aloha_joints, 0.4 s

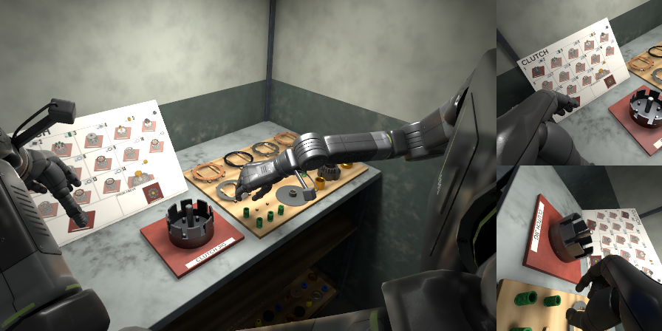R joints 17 50 -39 116 21 -46 3, 461 -223 828, 40 -20 -89, 70 70 16, 15, tips 15 26 125, 15 68 125, 6 43 74, -10 40 66, -22 39 59. L joints 57 19 -20 75 57 -89 0, 593 147 1013, -17 -30 -94, -87 49 0, 96, tips 15 12 123, 21 -106 124, 4 -106 125, -13 -107 122, -28 -104 102. Torso joints 322. Base. Camera 132 371 1349, 41 -74 -52, -87 -50 2
[0.990, 0.340, -0.343, 1.302, 0.998, -1.546, -0.008, 1.00, 0.015, 0.012, 0.123, 0.021, -0.106, 0.124, 0.004, -0.106, 0.125, -0.013, -0.107, 0.122, -0.028, -0.104, 0.102, 0.299, 0.878, -0.686, 2.019, 0.368, -0.810, 0.058, 0.16, 0.015, 0.026, 0.125, 0.015, 0.068, 0.125, 0.006, 0.043, 0.074, -0.010, 0.040, 0.066, -0.022, 0.039, 0.059, 0.322, 0.000, 0.000, 0.000]

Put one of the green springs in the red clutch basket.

[0.989, 0.340, -0.343, 1.303, 0.998, -1.546, -0.007, 1.00, 0.015, 0.012, 0.123, 0.021, -0.106, 0.124, 0.004, -0.106, 0.125, -0.013, -0.107, 0.122, -0.028, -0.104, 0.102, 0.281, 0.856, -0.694, 1.980, 0.339, -0.775, 0.054, 0.16, 0.015, 0.026, 0.125, 0.014, 0.069, 0.125, 0.006, 0.043, 0.073, -0.010, 0.041, 0.066, -0.021, 0.039, 0.060, 0.322, 0.000, 0.000, 0.000]
